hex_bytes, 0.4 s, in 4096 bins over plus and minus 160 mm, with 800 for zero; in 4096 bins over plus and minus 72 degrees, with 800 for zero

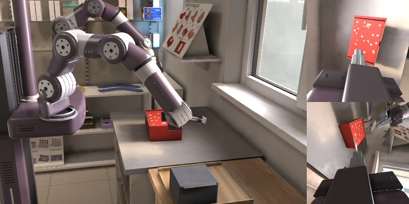R 73 429 1116, -3 41 91, -2 -91 41, 0. L 31 410 1421, 34 88 -32, -94 32 -14, 0. Base. Camera 598, 0 31 95, 100 -1 0

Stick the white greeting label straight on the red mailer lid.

90994CBA4809532936FF55967BDAA173286074FFFF800800800
